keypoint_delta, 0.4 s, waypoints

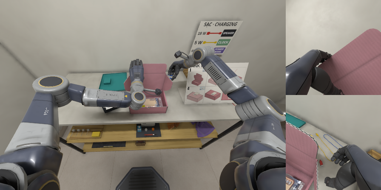R 195 386 545, -27 96 -3, -11 0 99, 46, tips 15 16 125, 21 77 125, 4 77 125, -12 78 121, -28 80 109. L -19 329 508, -3 50 87, 1 87 -50, 96, tips 15 12 123, 21 -108 123, 4 -107 125, -12 -107 121, -28 -104 102. Base. Camera 592, 0 73 69, 100 0 0

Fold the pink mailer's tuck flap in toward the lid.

R500500500499500499500500499t500500500i501500500m500500500r500500500l500500500 L501529460499498502497506498t500500500i500504501m500500500r500501500l500499500 B500500500
